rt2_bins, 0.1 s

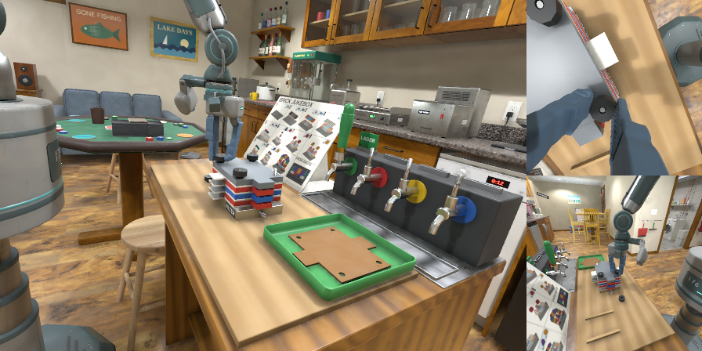R 506 -193 118, 0 0 -100, -68 74 0, 28. Camera 228 -828 295, 53 79 -30, 84 -53 10

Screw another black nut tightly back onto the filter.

0 130 129 128 128 128 83 251
